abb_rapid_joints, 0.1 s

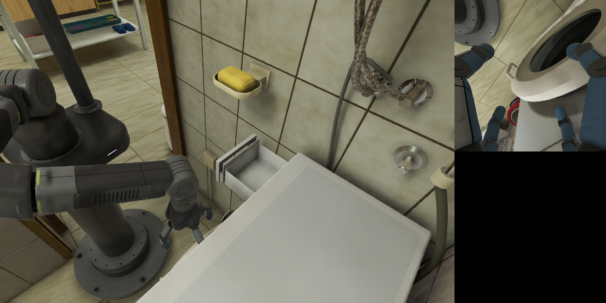R joints 44 79 72 109 95 -70 -102, 467 89 690, 0 0 -100, 96 -27 0, 128, tips 0 -72 147, 72 0 147, 0 72 147, -72 0 147. Camera 734 -118 1362, -39 57 -72, 80 59 3
MoveAbsJ [43.9,79.2,72.3,109.1,94.9,-70.0,-102.0], vmax, fine, tool0;
g_MoveTo 127.6;
Set_thumb [0.0,-71.6,146.7];
Set_index [71.9,0.0,146.9];
Set_middle [0.0,71.9,146.9];
Set_ring [-71.9,0.0,146.6];

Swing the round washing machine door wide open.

MoveAbsJ [43.9,79.3,72.1,108.6,95.0,-69.9,-101.9], vmax, fine, tool0;
g_MoveTo 127.8;
Set_thumb [0.0,-71.8,146.6];
Set_index [71.9,0.0,146.2];
Set_middle [0.0,71.9,146.2];
Set_ring [-71.9,0.0,146.2];
